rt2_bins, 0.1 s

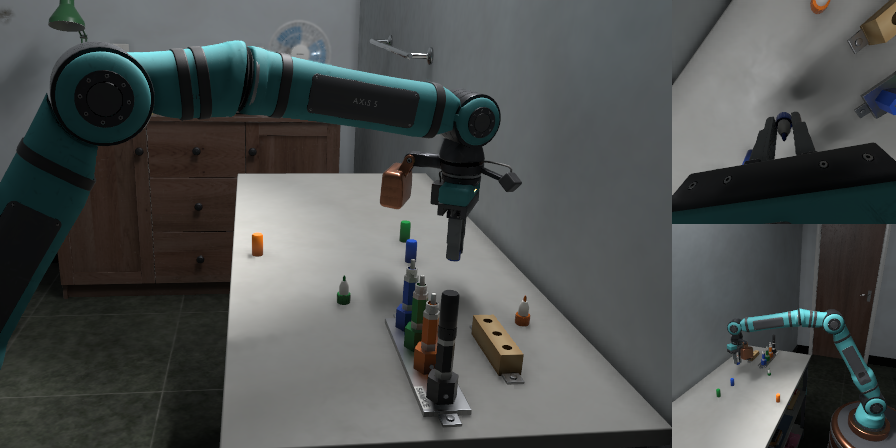R 911 62 76, 0 0 -100, -63 -77 0, 22. Camera 379 -904 478, 30 90 -32, 95 -30 3

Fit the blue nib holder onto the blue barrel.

0 113 114 138 128 128 141 220
